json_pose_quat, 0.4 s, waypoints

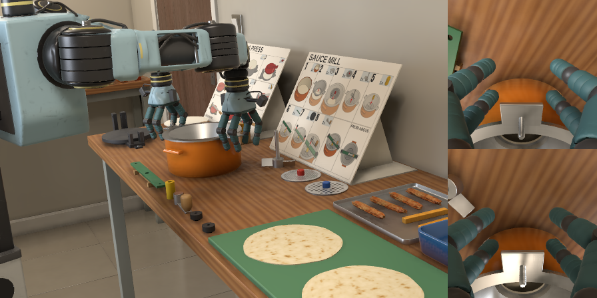R 564 -21 87, 0 0 -100, -99 -16 0, 52, tips 19 -34 131, 19 34 131, -19 34 131, -19 -34 131. L 520 252 87, 0 -1 -100, 99 16 0, 52, tips 19 34 131, 19 -34 131, -19 -34 131, -19 34 131. Base. Camera -424 -1255 490, 58 77 -25, 78 -62 -8
{"right": {"position": [0.564, -0.021, 0.087], "rotation": [0.001, 0.763, -0.647, 0.000], "gripper": 0.052, "thumb": [0.019, -0.034, 0.131], "index": [0.019, 0.034, 0.131], "middle": [-0.019, 0.034, 0.131], "ring": [-0.019, -0.034, 0.131]}, "left": {"position": [0.520, 0.252, 0.087], "rotation": [0.003, 0.647, 0.762, -0.003], "gripper": 0.052, "thumb": [0.019, 0.034, 0.131], "index": [0.019, -0.034, 0.131], "middle": [-0.019, -0.034, 0.131], "ring": [-0.019, 0.034, 0.131]}, "base": [0.000, 0.000, 0.000]}

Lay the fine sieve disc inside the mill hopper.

{"right": {"position": [0.565, -0.023, 0.087], "gripper": 0.053, "thumb": [0.019, -0.035, 0.131], "index": [0.019, 0.035, 0.131], "middle": [-0.019, 0.035, 0.131], "ring": [-0.019, -0.036, 0.131]}, "left": {"position": [0.519, 0.250, 0.087], "gripper": 0.054, "thumb": [0.019, 0.035, 0.131], "index": [0.019, -0.035, 0.131], "middle": [-0.019, -0.035, 0.131], "ring": [-0.019, 0.036, 0.131]}}
